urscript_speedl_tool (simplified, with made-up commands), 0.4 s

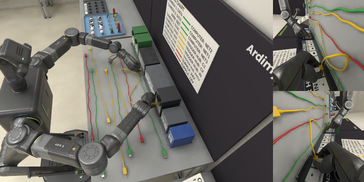R 107 846 589, 66 72 23, -33 0 94, 2, tips 20 36 124, 16 60 125, 6 46 62, -10 43 56, -22 42 51. L 22 847 885, 73 65 20, -27 0 96, 3, tips 15 -34 124, 16 -59 125, 7 -45 62, -10 -43 56, -22 -42 51. Base. Camera 1777, 0 78 63, 100 0 0

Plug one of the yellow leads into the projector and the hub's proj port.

right: speedl(in_tool([0.000, 0.000, -0.001, 0.00, 0.00, 0.00]), a=5)
right: rq_move(255)
right: set_thumb([0.000, 0.000, 0.000])
right: set_index([0.000, 0.000, 0.000])
right: set_middle([0.000, 0.000, 0.000])
right: set_ring([0.000, 0.000, 0.000])
right: set_little([0.000, 0.000, 0.000])
left: speedl(in_tool([0.000, -0.016, 0.001, 0.00, 0.00, 0.00]), a=5)
left: rq_move(255)
left: set_thumb([0.000, 0.000, 0.000])
left: set_index([0.000, 0.000, 0.000])
left: set_middle([0.000, 0.000, 0.000])
left: set_ring([0.000, 0.000, 0.000])
left: set_little([0.000, 0.000, 0.000])
set_base([0.000, 0.000, 0.000])
